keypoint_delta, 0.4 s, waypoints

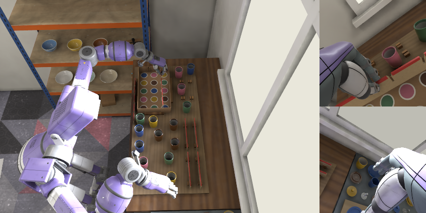R -20 1150 380, 0 100 0, 99 0 -15, 96, tips 15 -12 123, 21 106 124, 4 106 125, -13 107 122. L -18 1353 1174, 8 100 0, -100 8 -1, 0, tips 15 -40 124, 23 -54 125, 5 -53 125, -10 -42 56. Base. Camera 1506, -2 83 56, 100 2 0

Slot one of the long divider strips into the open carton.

R500500500 L488518535497501500497501500t501484494i499508496m500508496r500500500 B500500500
